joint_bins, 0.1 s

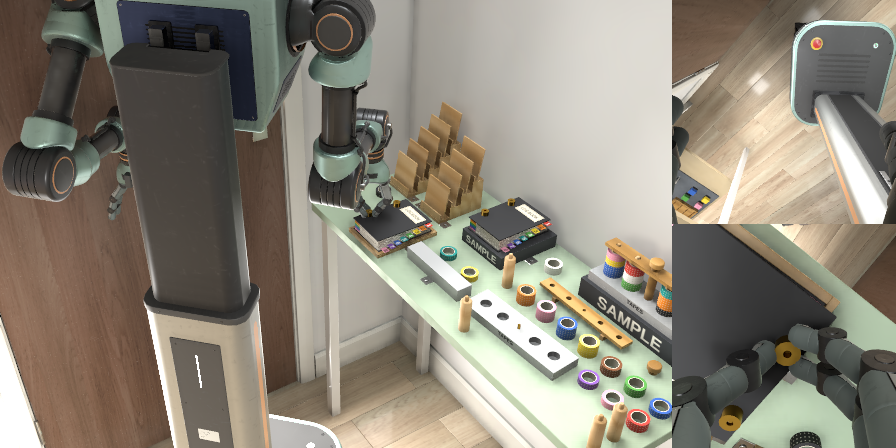R joints -5 -3 92 -3 -88 -84, 387 -221 60, 0 0 -100, 11 99 0, 7, tips 0 -13 145, 12 11 146, -12 11 146. L joints -53 1 136 0 -83 90, 140 242 138, -1 1 -100, -2 -100 -1, 126, tips 0 75 145, 12 -74 147, -12 -74 147. Torso joints 911. Base. Camera -1226 -571 1206, 78 21 -58, 25 -97 -2

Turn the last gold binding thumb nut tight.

128 128 128 128 128 172 0 128 129 128 128 128 128 128 127 128 128 128 128 128 128 128 255 128 128 128 128 128 128 128 128 128 128 128 128 128
